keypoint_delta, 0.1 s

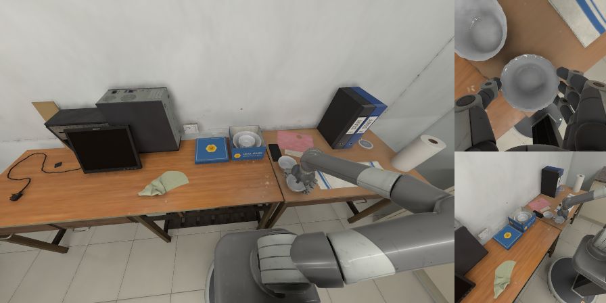R 412 784 465, 14 97 17, 76 0 -65, 110, tips 0 -70 176, 30 59 178, 0 64 178, -30 55 178. Base. Head -5 48. Camera 1602, 0 74 67, 100 0 0

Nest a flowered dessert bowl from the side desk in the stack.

R500464501512500490489500509t500515501i500491500m500484500r500497500 B500500500
